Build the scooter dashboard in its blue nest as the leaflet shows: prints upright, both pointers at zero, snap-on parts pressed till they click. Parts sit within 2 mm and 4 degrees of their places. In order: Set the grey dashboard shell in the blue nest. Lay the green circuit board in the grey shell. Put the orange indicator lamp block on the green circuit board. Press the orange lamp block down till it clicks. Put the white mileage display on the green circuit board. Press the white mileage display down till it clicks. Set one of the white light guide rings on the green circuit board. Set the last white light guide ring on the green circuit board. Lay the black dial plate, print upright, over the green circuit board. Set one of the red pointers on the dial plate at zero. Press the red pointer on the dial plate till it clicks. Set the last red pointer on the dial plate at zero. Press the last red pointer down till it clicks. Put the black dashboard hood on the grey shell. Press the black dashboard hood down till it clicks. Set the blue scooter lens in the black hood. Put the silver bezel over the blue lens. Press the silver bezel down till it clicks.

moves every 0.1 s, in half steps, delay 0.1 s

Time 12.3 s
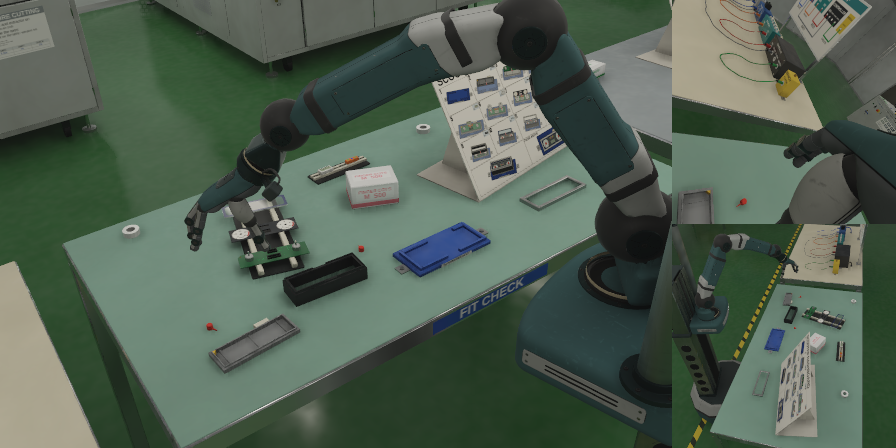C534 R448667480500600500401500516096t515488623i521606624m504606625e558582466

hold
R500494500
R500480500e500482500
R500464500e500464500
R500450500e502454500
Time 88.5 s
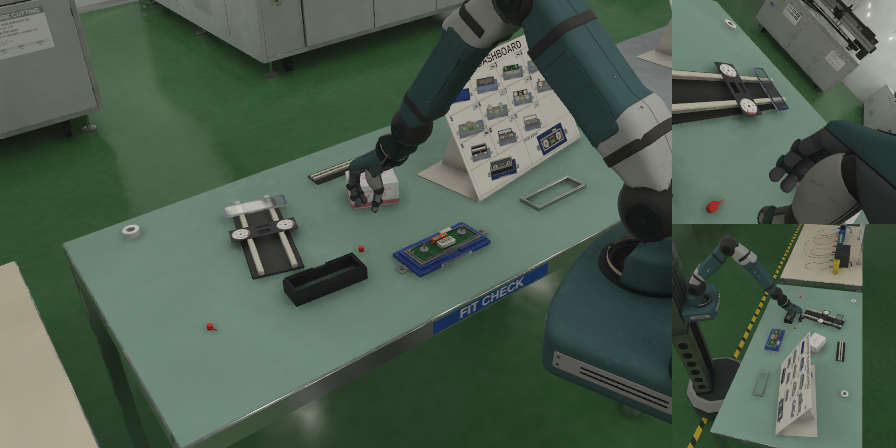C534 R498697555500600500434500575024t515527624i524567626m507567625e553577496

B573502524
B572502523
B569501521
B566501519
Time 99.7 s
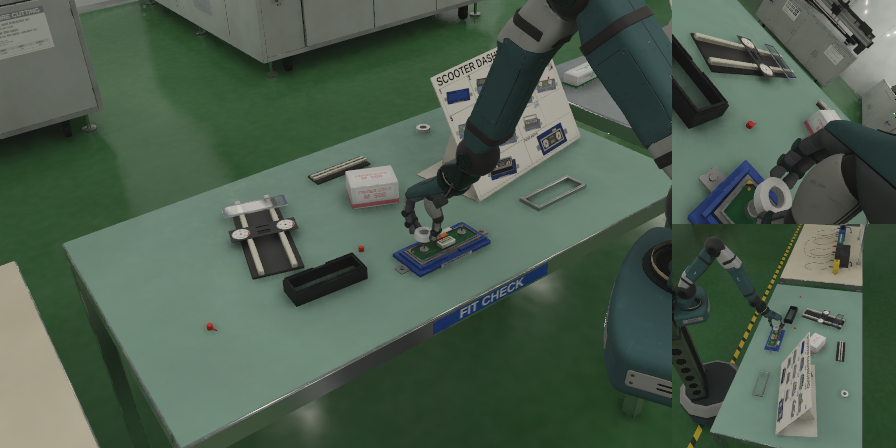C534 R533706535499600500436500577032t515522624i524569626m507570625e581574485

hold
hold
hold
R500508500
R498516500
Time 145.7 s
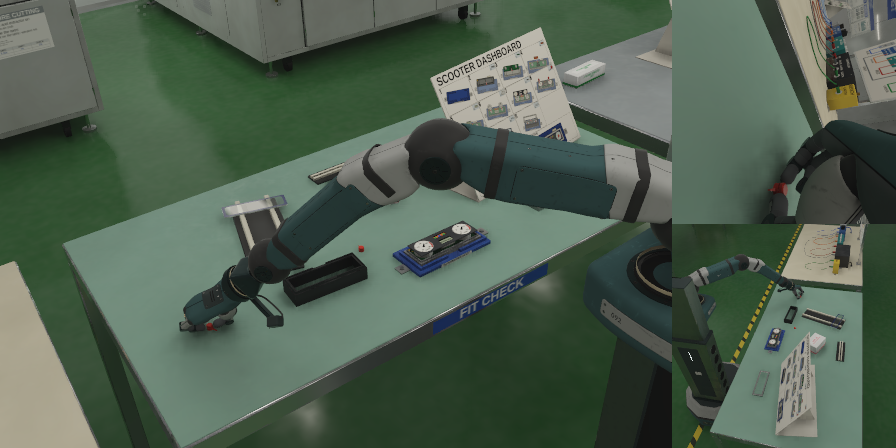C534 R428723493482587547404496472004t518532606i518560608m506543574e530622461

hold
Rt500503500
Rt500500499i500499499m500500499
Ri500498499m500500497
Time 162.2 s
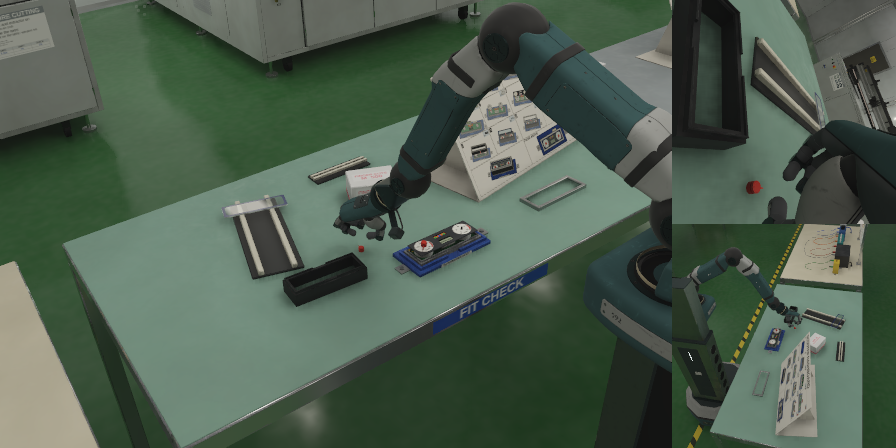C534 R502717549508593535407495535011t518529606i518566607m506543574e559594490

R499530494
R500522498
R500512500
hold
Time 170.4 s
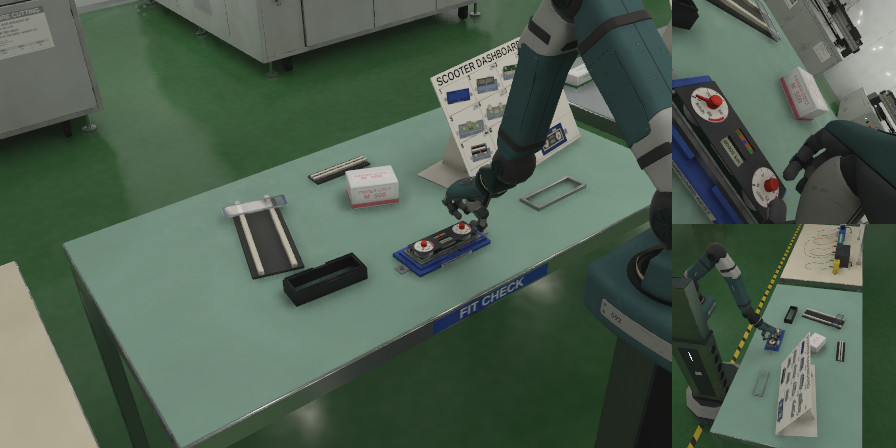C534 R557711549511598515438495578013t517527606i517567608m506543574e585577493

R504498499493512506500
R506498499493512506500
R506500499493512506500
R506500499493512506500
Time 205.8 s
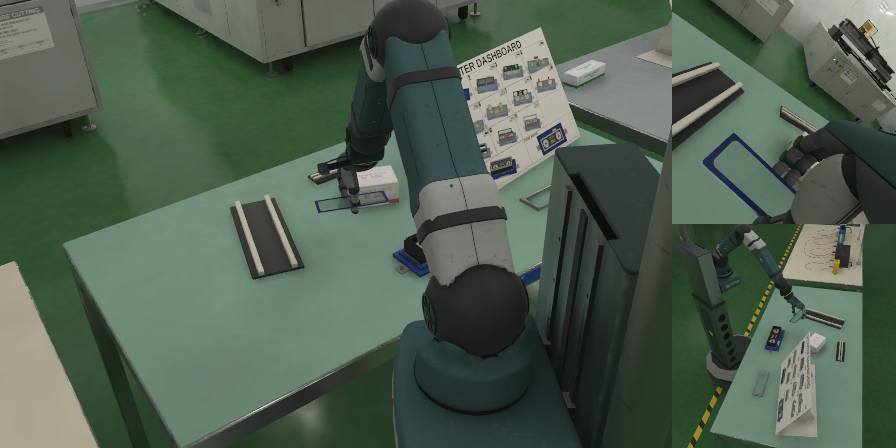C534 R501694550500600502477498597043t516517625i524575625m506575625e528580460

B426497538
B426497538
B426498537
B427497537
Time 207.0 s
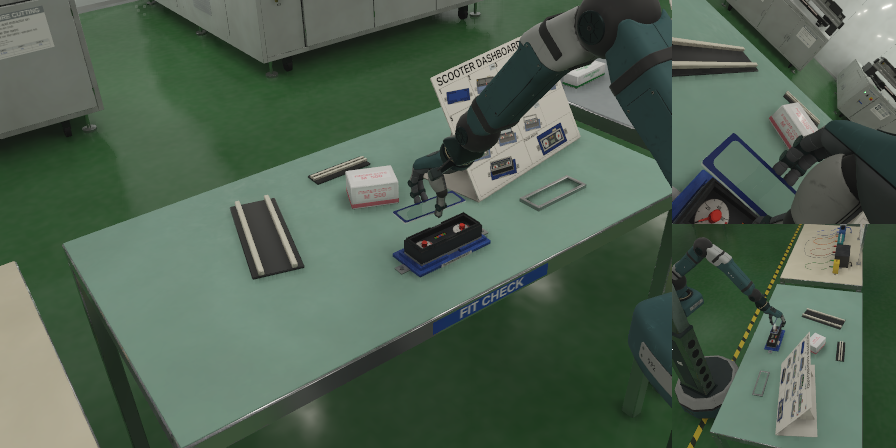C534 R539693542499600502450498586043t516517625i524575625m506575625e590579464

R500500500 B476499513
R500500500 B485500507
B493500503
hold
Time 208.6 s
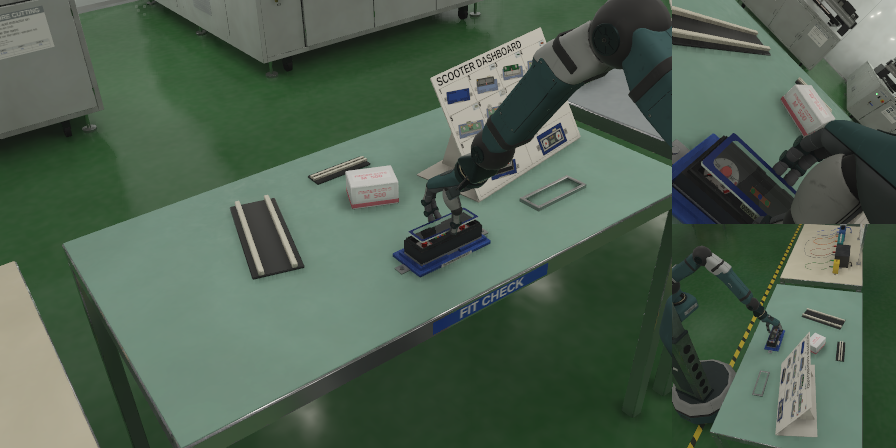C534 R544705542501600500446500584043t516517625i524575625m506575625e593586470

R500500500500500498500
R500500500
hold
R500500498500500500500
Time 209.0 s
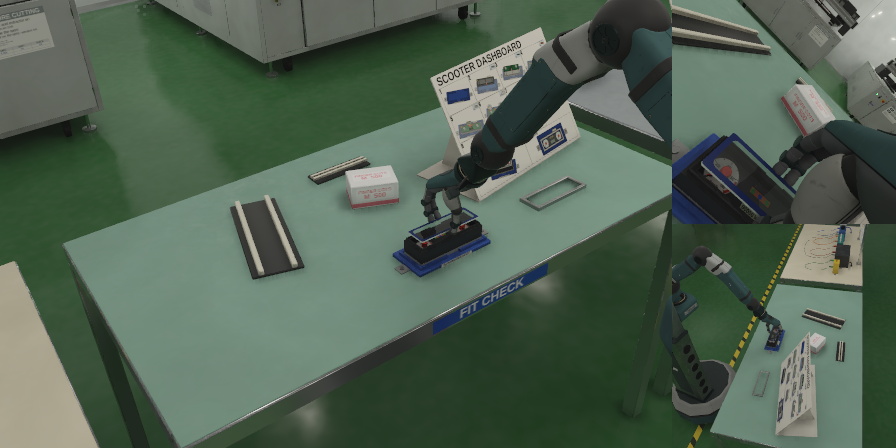C534 R544705542502600500446501584043t516517625i524575625m506575625e592586470

R500506498
R500512498
R500512498
R500510498
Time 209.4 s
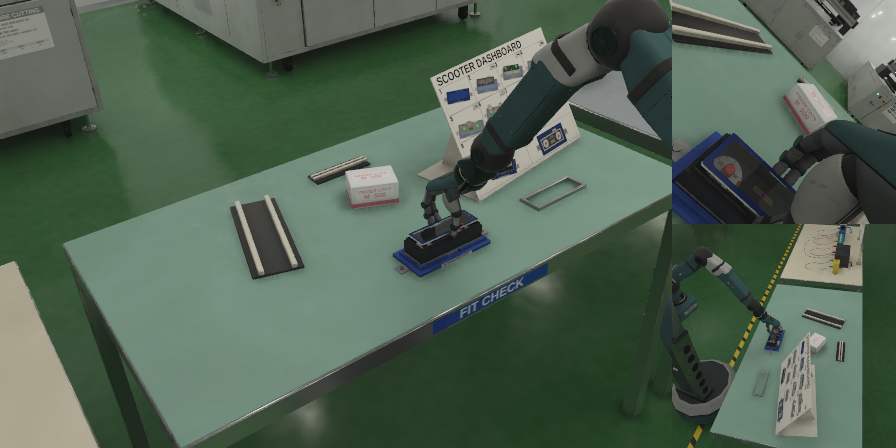C534 R544707542502600500446501584043t516517625i524575625m506575625e592587471

hold
R500502500
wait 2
Rt500502500i500499500m500499500
Rt500501500i500500501m500500501
Rt500498500i500502500m500502500
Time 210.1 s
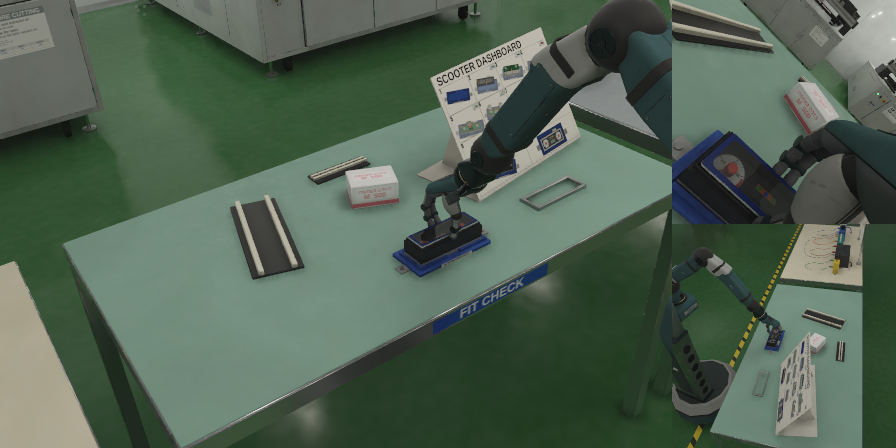C534 R544707542502600500446501584043t516516625i524575625m506575625e592587471

Rt500496500i500504500m500504500
Rt500495500i500505500m500505500
Ri500504500m500504500
R500500500t500498500
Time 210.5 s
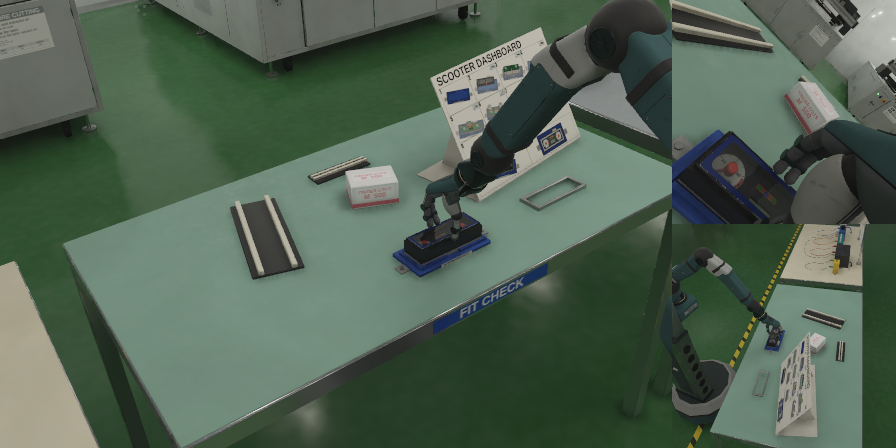C534 R544708542502600500446501584051t515513625i524579625m506579625e592588471

Ri500501500
R500492500m500501500
R500478500t500501500
R500464500
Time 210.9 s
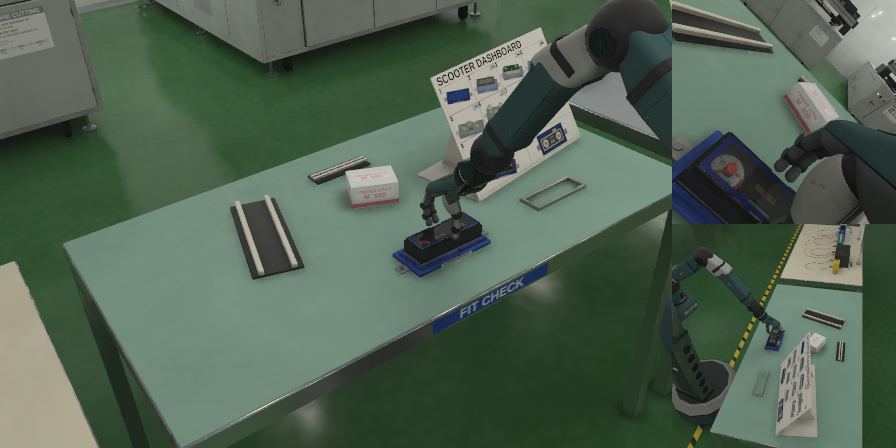C534 R544706542502600500446501584054t515511625i524581625m506581625e592587471

R500452500
R500450500
R500456500
R500472500
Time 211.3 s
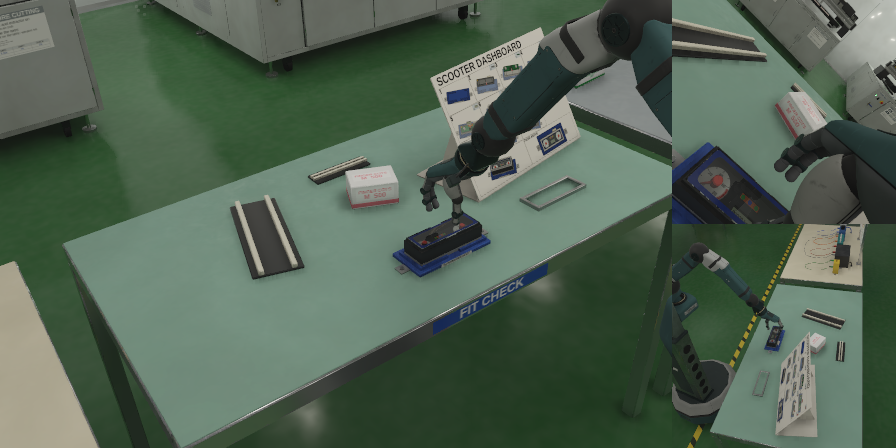C534 R544696542502600500446501584053t515512625i524581625m506581625e595581467

R500486500
hold
hold
hold
B495500502
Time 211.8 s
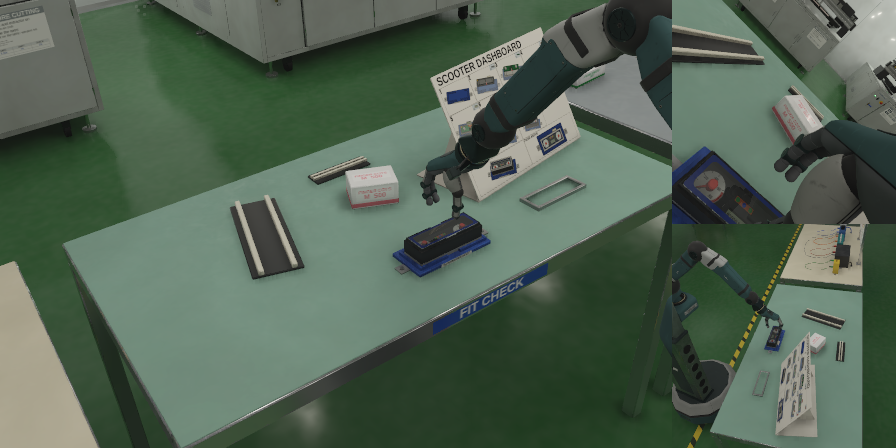C534 R544694542502600500446501584053t515512625i524581625m506581625e595580466

B485500506
B474500510
B464500513
B455499517
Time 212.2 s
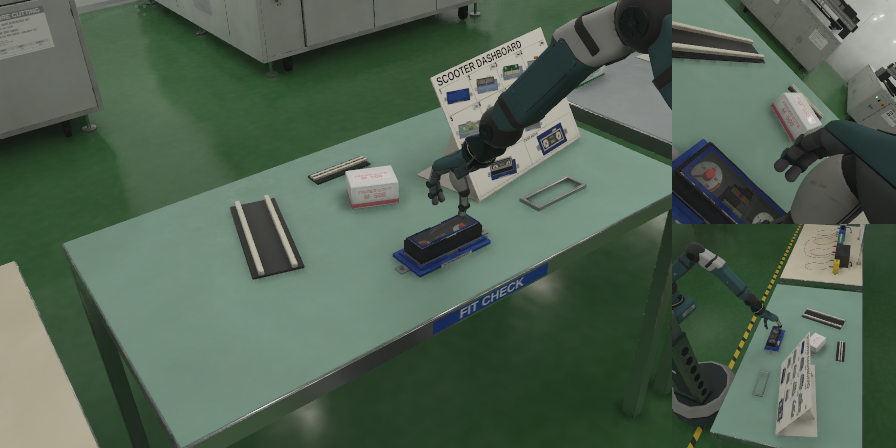C534 R549695543502600500444501583053t515512625i524581625m506581625e603580468

B447499521
R500500500 B440499523
B435499524
B431498527
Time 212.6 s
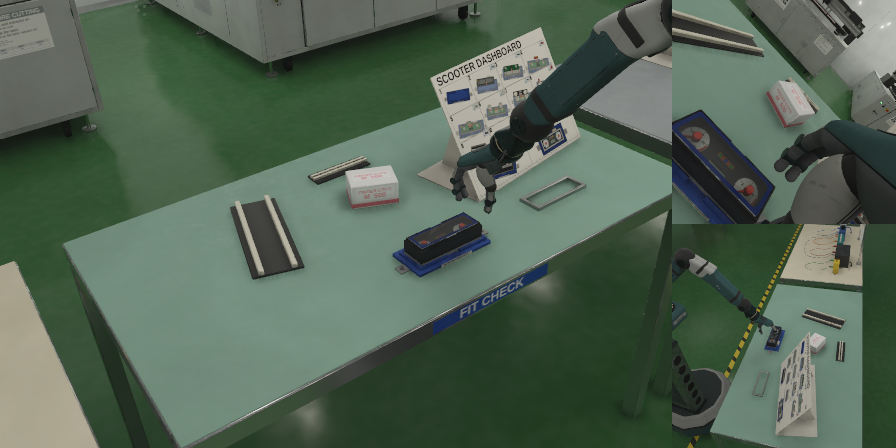C534 R563695546502600500438501579053t515512625i524581625m506581625e621580475

B429498528
B429498527
B432498526
B435498525
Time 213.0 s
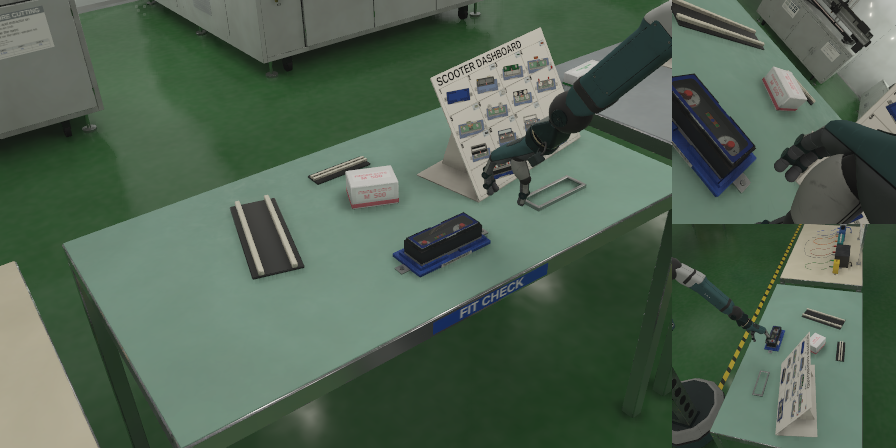C534 R578695550501600500433501574053t515512625i524581625m506581625e638580482

B440499523
B446499520
B455499517
B464499514
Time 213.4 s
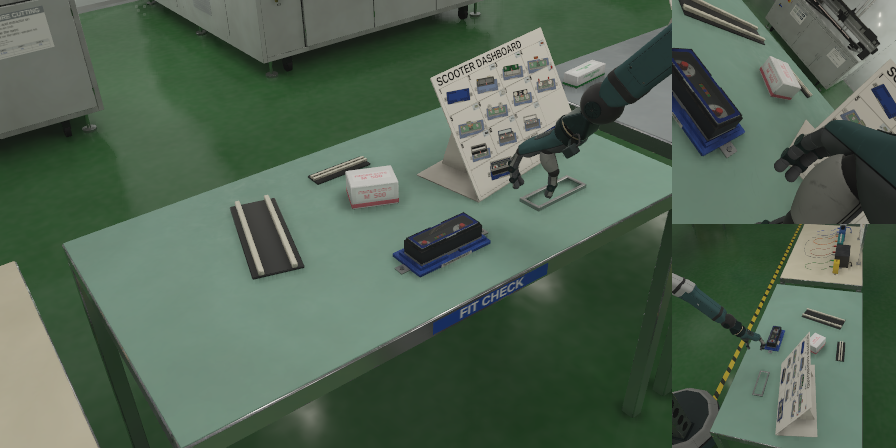C534 R593695555501600500428501569053t515512625i524581625m506581625e661580493

B474500509
R500500500 B485500505
hold
hold
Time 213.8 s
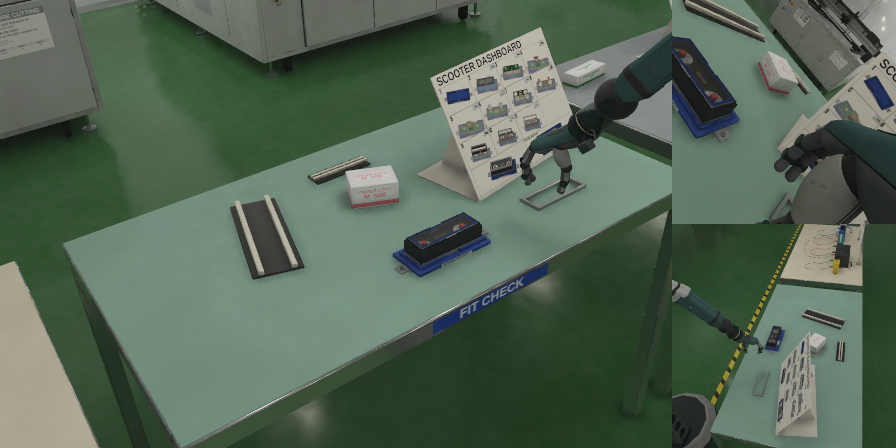C534 R598695558501600500427501568053t515512625i524581625m506581625e666580497

hold
hold
hold
hold
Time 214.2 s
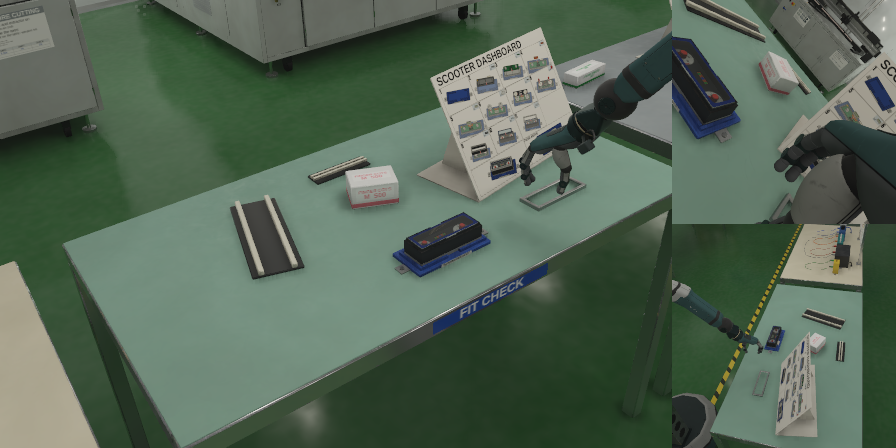C534 R597695557502600500426501568053t515512625i524581625m506581625e666580497

hold
hold
R508504519500504500500t500497500i500504500m500504500
R519510539500508500500t500493500i500508500m500507500
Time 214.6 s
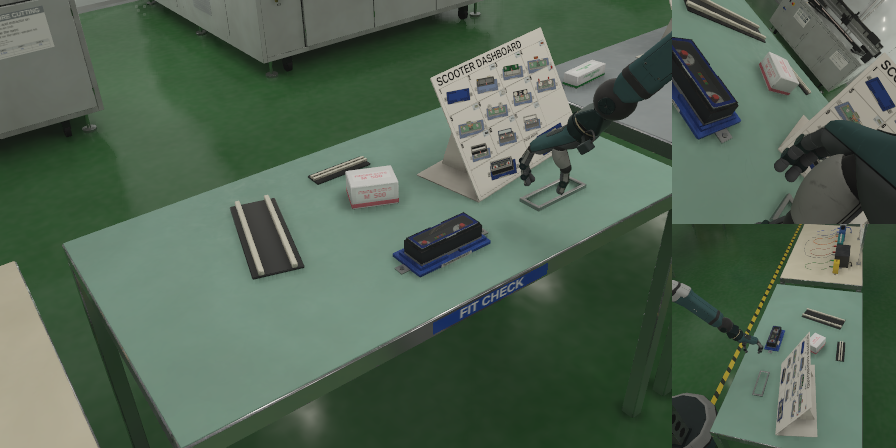C534 R598695558502600500427501568054t515512625i524581625m506582625e666580497

R531514561500514500500
R539518577500516502500
R543520586500518502500
R544522590500518502500
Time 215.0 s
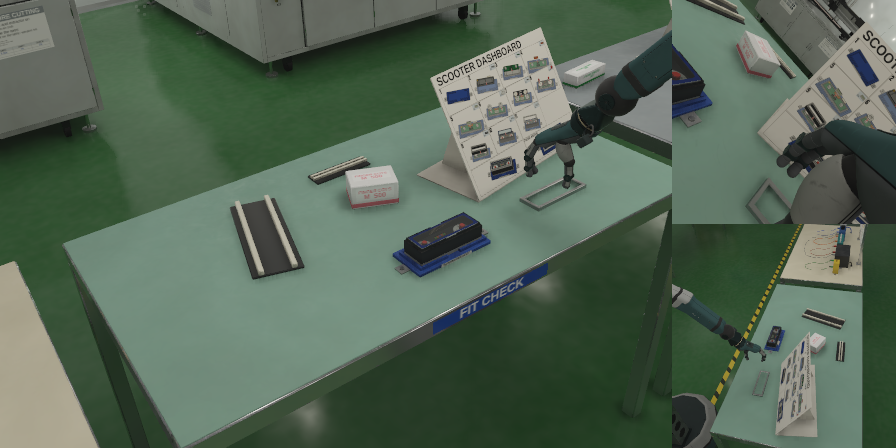C534 R605698573501600500435501576067t515506625i524588625m506588625e668585504

R543526585500516502500
R538528575500514502500
R529534555500510500500
R521540536500506500500
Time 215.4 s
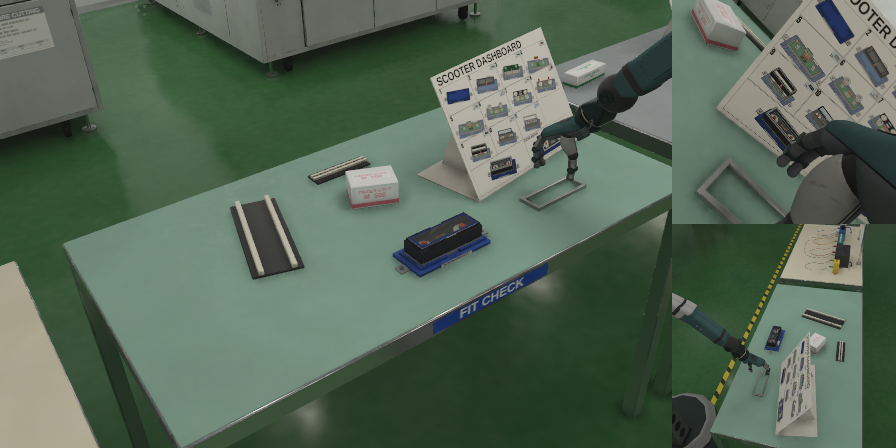C534 R612704588500600499443501582068t515505625i524589625m506588625e670593513

R510540518
R504532509502502501500
R502518501
R502506500
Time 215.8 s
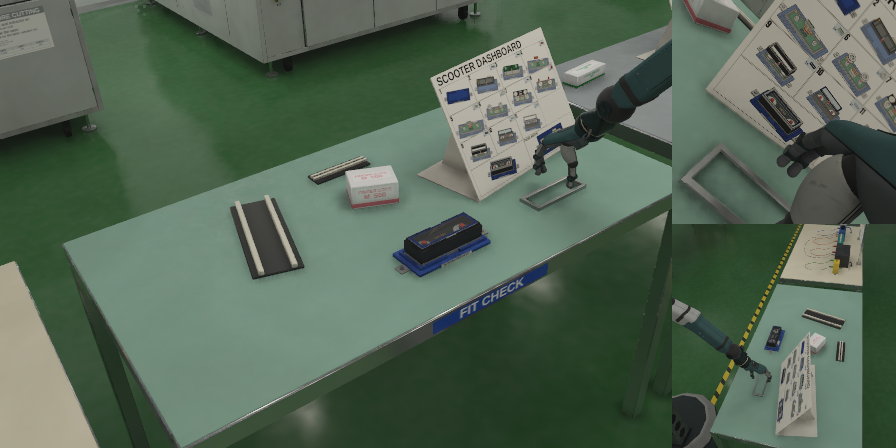C534 R613711591500600500444500583068t515505625i524589625m506588625e669598515

hold
hold
R500520500
R500538500500498498500
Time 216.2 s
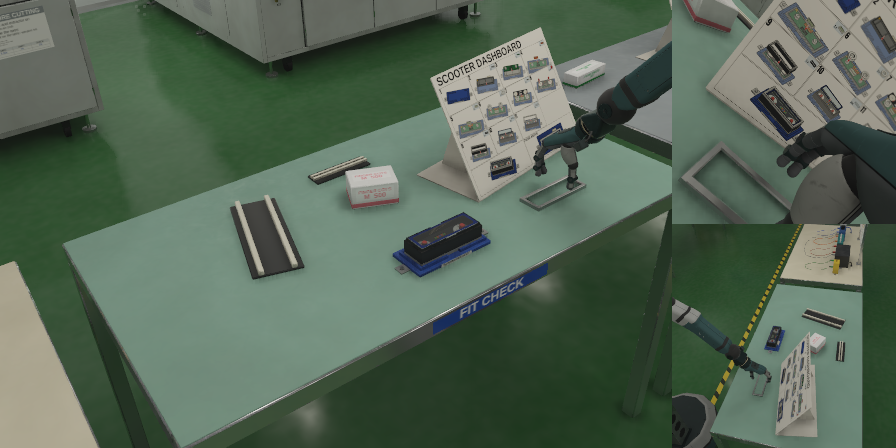C534 R613712590499600500444500583068t515505625i524589625m506588625e669599516

R498542500
R498532500500500500500
R500518498
hold
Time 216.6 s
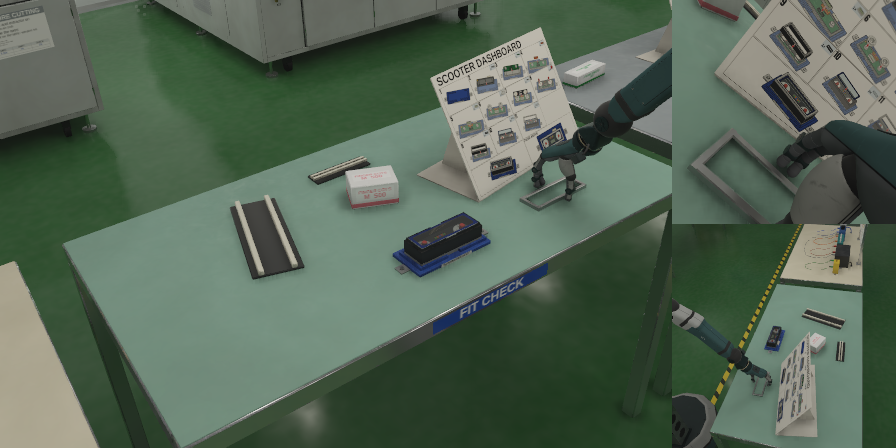C534 R613719590500600499444501583068t515505625i524589625m506588625e668604517

hold
R500502500t500510499i500490500m500495500
hold
Rt500504500i500495500
Rm500495500
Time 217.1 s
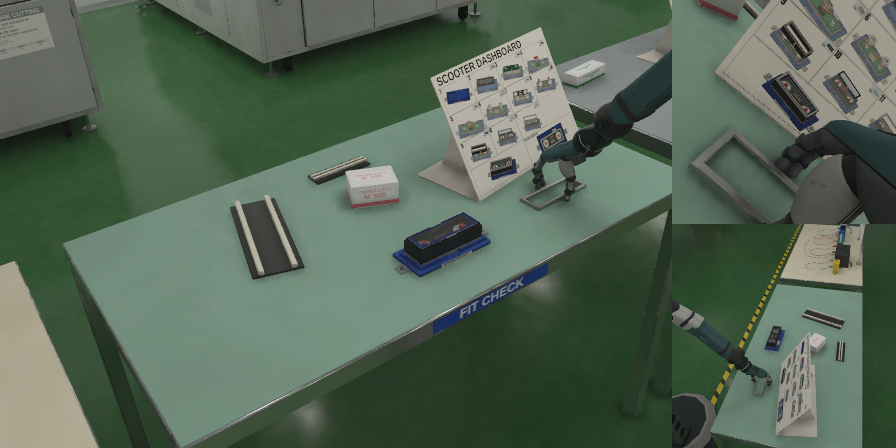C534 R613719591500600500444500583056t515512624i524581626m506585625e667604518

Rm500495500
Rt500499500
Rt500502500i499498500m500500501
Rt500504500
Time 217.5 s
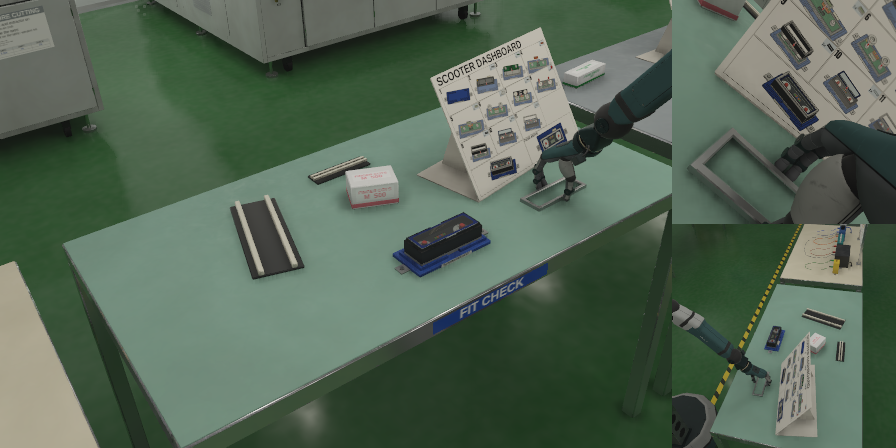C534 R613719590500600500444500583055t515511625i524581626m506581625e667604518

Rt500505500i500497500
Rm500499500
R500496500
R500482500
R500462500
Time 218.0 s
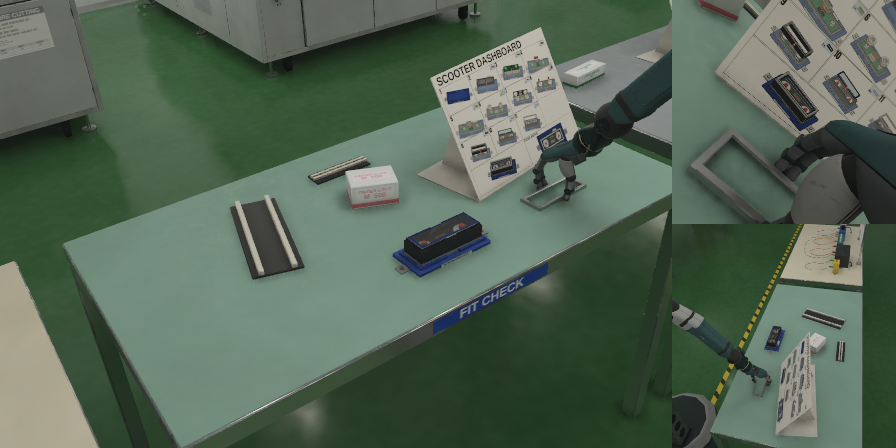C534 R613718591500600500444500583054t515512625i524581626m506581625e668603517

R502444501
R505432505
R508426508500502500500
R511430510
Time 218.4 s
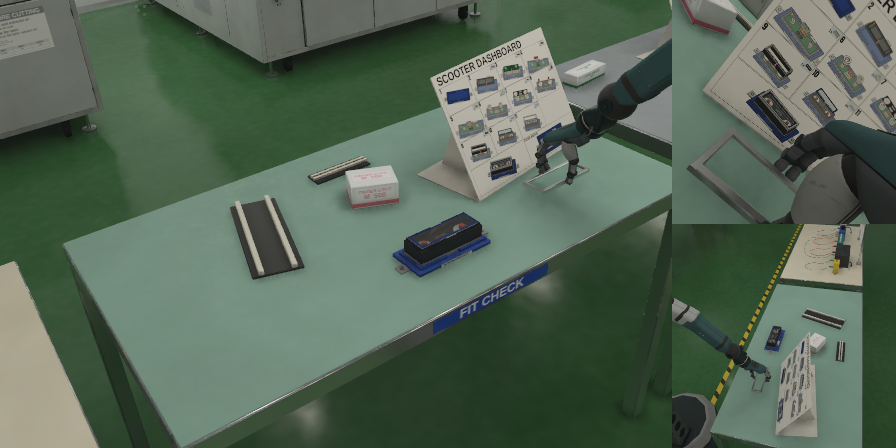C534 R614707591500600500444500583054t515512625i524581626m506581625e670597515

R510438508500502500500
R510450508498502500500
R508460506498502500500
R505474505
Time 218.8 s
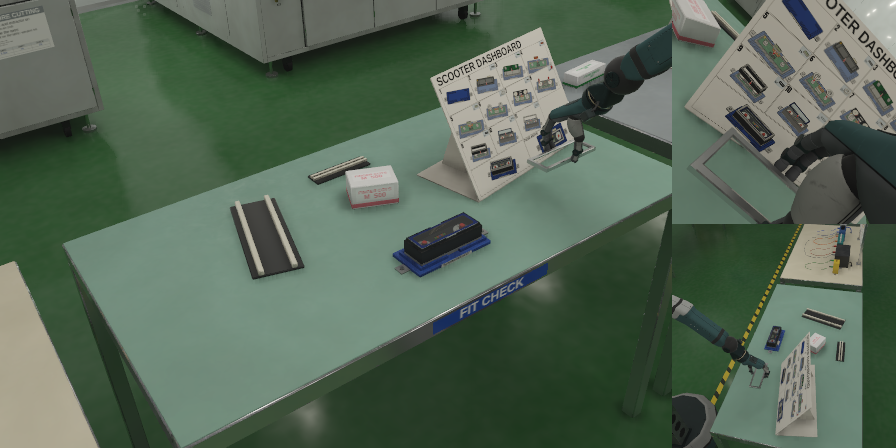C534 R616695593500600500446500584054t515512625i524581626m506581625e673589512

R502490501500500500500
hold
hold
B502500500
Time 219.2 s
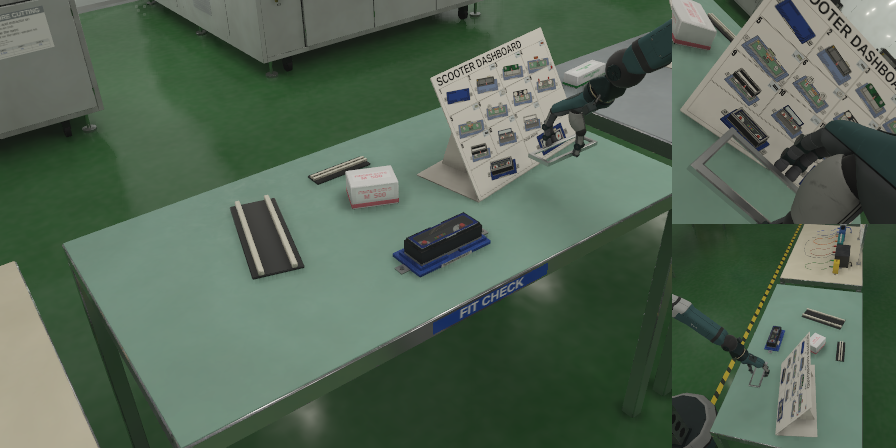C534 R616693593500600500446500584054t515512625i524581626m506581625e674588511

R500498500 B509500500
B520500500
B531500499
B540500499
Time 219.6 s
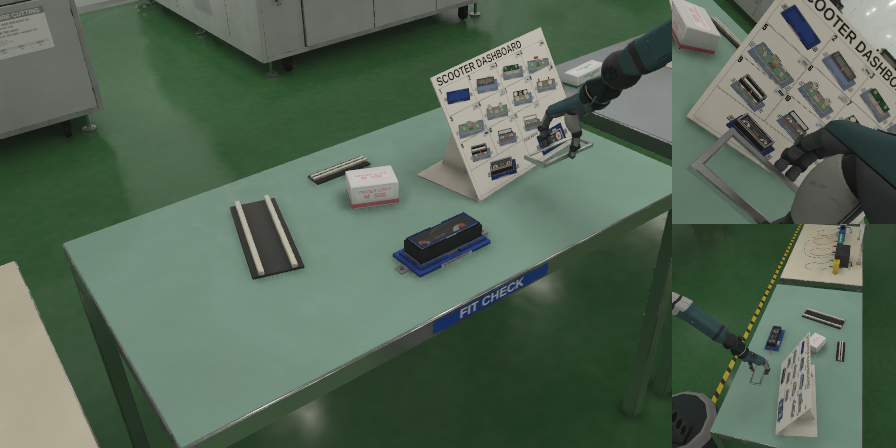C534 R611692589500600500446500584054t515512625i524581626m506581625e668588507

B549500499
B557500499
B563500499
B567500499
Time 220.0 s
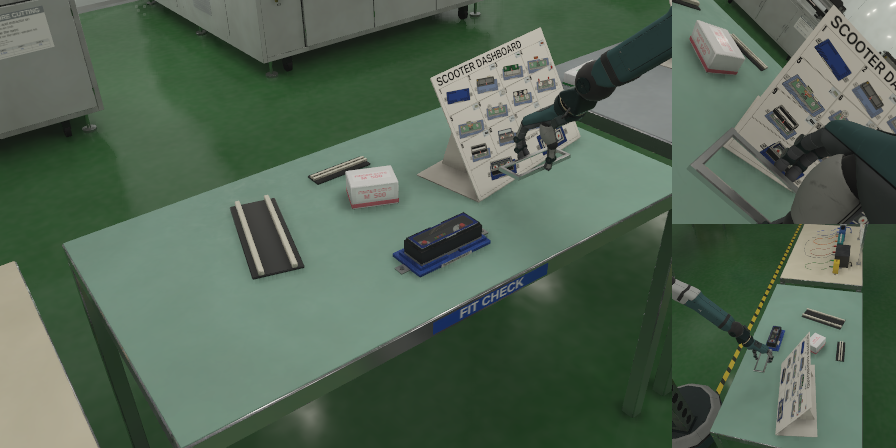C534 R592692576500600500446500584054t515512625i524581626m506581625e650588494

B570500499
B571500499
B570500499
B568500499
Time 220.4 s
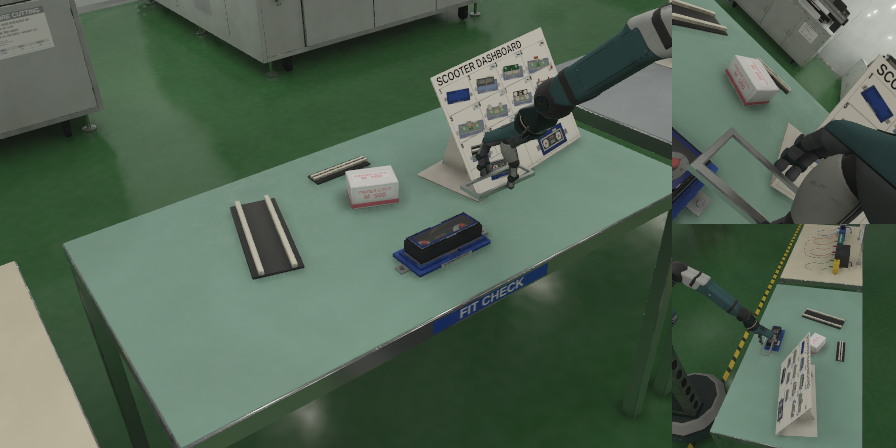C534 R569692559500600500446500584054t515512625i524581626m506581625e626588477

B564500499
B559500499
B552500499
B543500499
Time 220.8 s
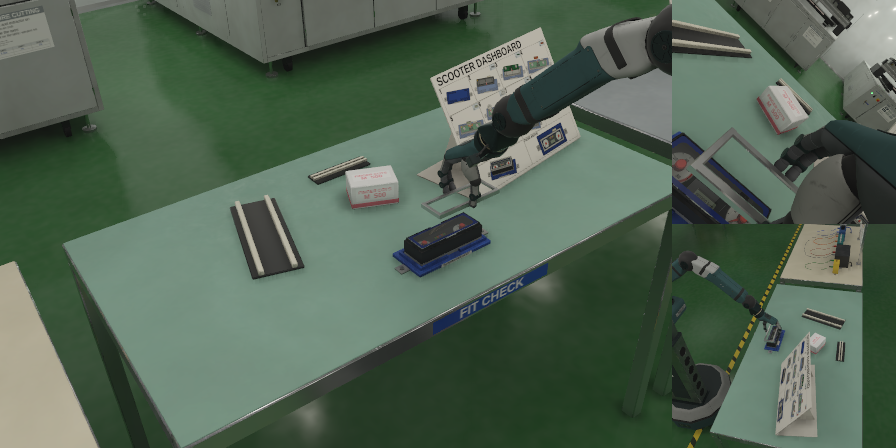C534 R549692545500600500446500584054t515512625i524581626m506581625e606588463

B534500500
B524500500
B513500500
hold
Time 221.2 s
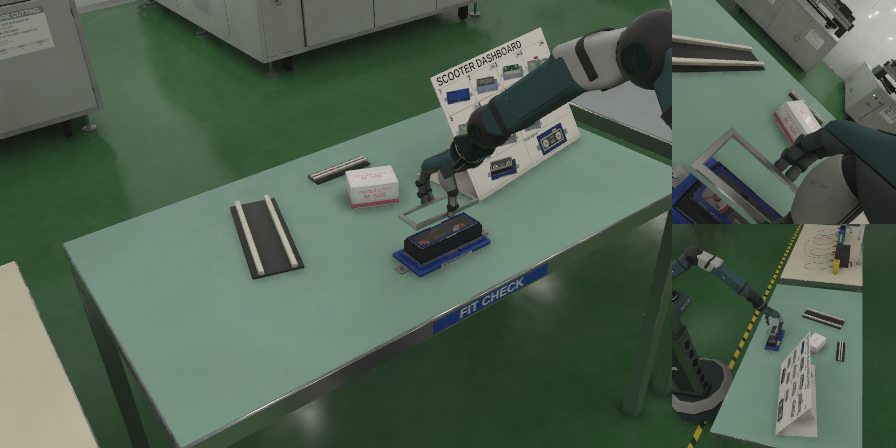C534 R540692539500600500447500585054t515512625i524581626m506581625e597588457

hold
hold
hold
R505516503
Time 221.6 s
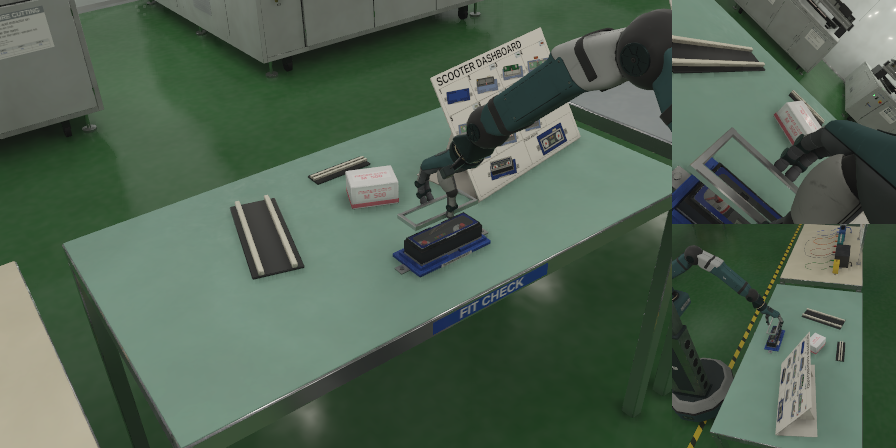C534 R540692539500600500447500585054t515512625i524581626m506581625e597588457

R512534507
R512544509500500500500
R512542509502500500500
R512536507
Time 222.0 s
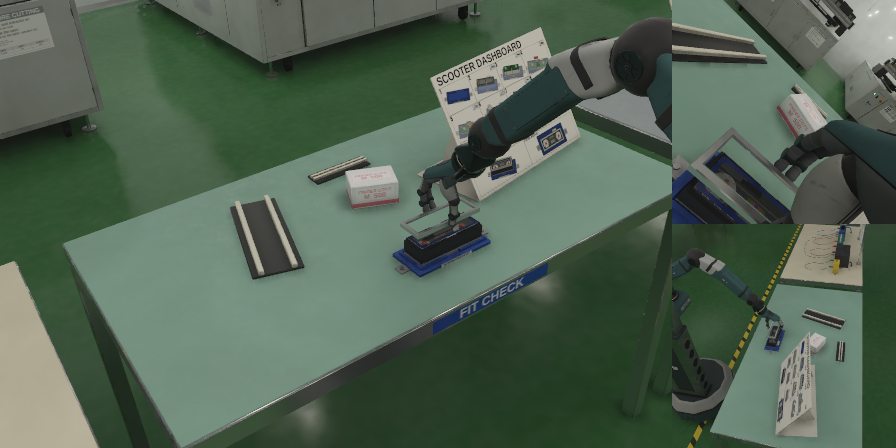C534 R542700541501600500447500585054t515512625i524581626m506581625e596592460

R510528506500502500500
R505516503
R502506501500500500500
hold
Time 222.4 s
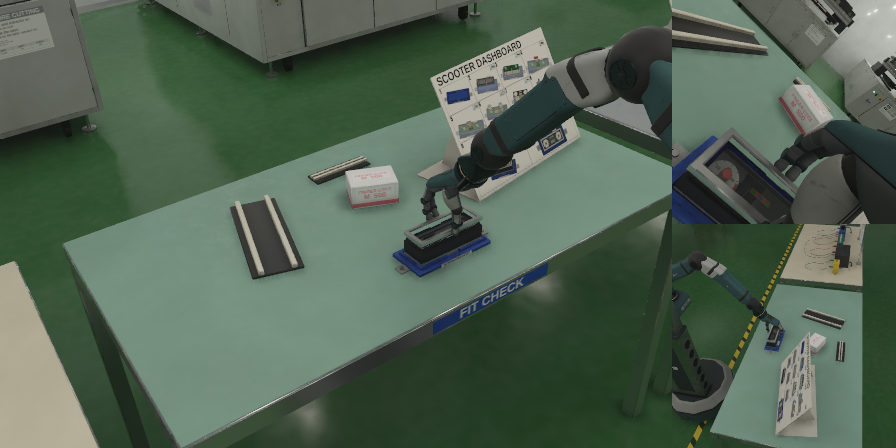C534 R544704542501600500447500585054t515512625i524581626m506581625e596594461

hold
R500506500
R500512500
R500514500
R500512500
